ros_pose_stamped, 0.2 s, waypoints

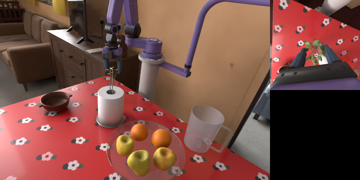R 258 -53 174, -6 4 -100, -51 86 6, 63. Camera 792 610 560, -64 -58 -51, -71 70 9
pose: {position: {x: 0.2581, y: -0.0527, z: 0.1744}, orientation: {x: 0.263, y: -0.964, z: -0.027, w: 0.022}}
gripper: {position: 0.0628}

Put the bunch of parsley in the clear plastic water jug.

pose: {position: {x: 0.2543, y: -0.0559, z: 0.2081}, orientation: {x: 0.257, y: -0.966, z: -0.032, w: 0.021}}
gripper: {position: 0.0580}
